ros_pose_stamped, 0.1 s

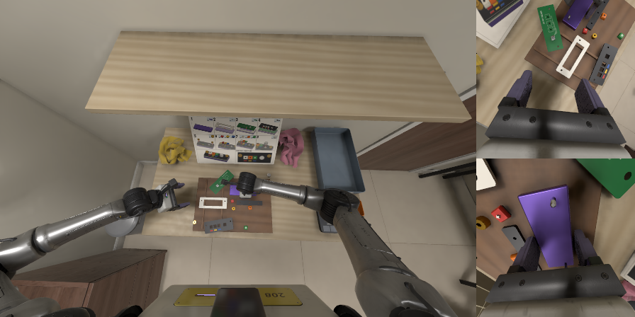R 357 -34 24, 0 0 -100, 100 -3 0, 62. L 314 236 148, 24 -59 -77, -93 -37 0, 75. Base. Head 0 69. Camera 216 0 832, 36 0 -93, 0 -100 0
right_pose: {position: {x: 0.3569, y: -0.0340, z: 0.0238}, orientation: {x: 0.717, y: 0.697, z: 0.001, w: 0.001}}
right_gripper: {position: 0.0615}
left_pose: {position: {x: 0.3144, y: 0.2358, z: 0.1484}, orientation: {x: 0.780, y: -0.529, z: 0.279, w: 0.186}}
left_gripper: {position: 0.0752}
base: {forward: 0.0000, left: 0.0000, turn_left: 0.000}
head: {pan: -0.001, tilt: 1.200}

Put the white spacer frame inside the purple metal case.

right_pose: {position: {x: 0.3572, y: -0.0346, z: 0.0239}, orientation: {x: 0.717, y: 0.697, z: 0.000, w: 0.002}}
left_pose: {position: {x: 0.3078, y: 0.1972, z: 0.1303}, orientation: {x: 0.744, y: -0.584, z: 0.256, w: 0.200}}
left_gripper: {position: 0.0714}
base: {forward: 0.0000, left: -0.0002, turn_left: 0.000}
head: {pan: -0.003, tilt: 1.200}
